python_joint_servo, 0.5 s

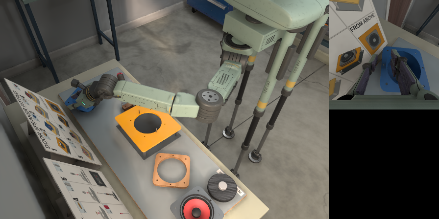R joints -32 97 86 84 75 47 4, 886 -266 86, 37 -65 -66, -82 -56 9, 34. Torso joints 605. Base. Camera 1057 568 921, -40 -52 -75, -79 61 0
arm.servo_j([-0.553, 1.699, 1.496, 1.459, 1.310, 0.815, 0.071])
arm.gripper.move(0.034)
torso.move(0.605)
base.move(0.000, 0.000, 0.000)

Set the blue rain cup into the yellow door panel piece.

arm.servo_j([-0.560, 1.678, 1.516, 1.474, 1.329, 0.792, 0.069])
